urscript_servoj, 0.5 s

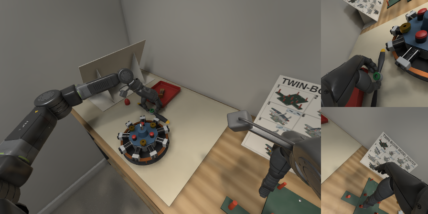R joints 114 50 -67 103 -103 98 -131, 527 -231 1074, 0 0 -100, 100 0 0, 96, tips 15 -12 123, 21 106 124, 4 106 125, -13 107 122, -28 104 102. L joints 100 48 -86 69 111 -64 -39, 631 268 875, 0 0 -100, -57 82 0, 33, tips 15 -23 124, 24 -71 125, 7 -71 125, -10 -40 66, -22 -39 59. Torso joints 179. Base. Camera 282 -162 1398, 51 53 -68, 67 -74 -8
servoj([1.9835, 0.8652, -1.1628, 1.7939, -1.8024, 1.7163, -2.2824]) # right
rq_move(0) # right
set_thumb([0.015, -0.012, 0.123]) # right
set_index([0.021, 0.106, 0.124]) # right
set_middle([0.004, 0.106, 0.125]) # right
set_ring([-0.013, 0.107, 0.122]) # right
set_little([-0.028, 0.104, 0.102]) # right
servoj([1.7402, 0.8337, -1.4949, 1.2027, 1.9288, -1.1166, -0.6773]) # left
rq_move(167) # left
set_thumb([0.015, -0.023, 0.124]) # left
set_index([0.024, -0.071, 0.125]) # left
set_middle([0.007, -0.071, 0.125]) # left
set_ring([-0.010, -0.040, 0.066]) # left
set_little([-0.022, -0.039, 0.059]) # left
set_torso([0.179])
set_base([0.000, 0.000, 0.0000])

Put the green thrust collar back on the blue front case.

rq_move(211) # left
set_thumb([0.015, -0.031, 0.124]) # left
set_index([0.024, -0.062, 0.125]) # left
set_middle([0.007, -0.060, 0.125]) # left
set_little([-0.021, -0.039, 0.059]) # left
set_base([0.000, 0.000, 0.0001])
